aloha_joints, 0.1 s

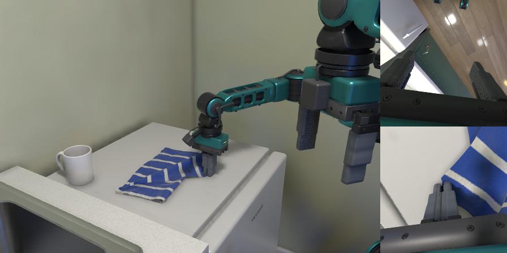R joints 100 90 -104 101 -91 86 -29, 361 -495 13, 1 -1 -100, 64 -77 1, 4. L joints 132 9 -91 85 -49 98 -101, 345 -28 289, 0 0 -100, 0 100 0, 94. Torso joints 123. Camera 650 329 511, -25 -89 -38, -96 28 -1
[2.299, 0.153, -1.591, 1.490, -0.856, 1.710, -1.758, 1.00, 1.743, 1.576, -1.808, 1.766, -1.594, 1.502, -0.506, 0.04, 0.123]

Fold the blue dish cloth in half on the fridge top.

[2.299, 0.148, -1.591, 1.482, -0.856, 1.713, -1.761, 1.00, 1.733, 1.578, -1.818, 1.762, -1.587, 1.487, -0.512, 0.00, 0.123]
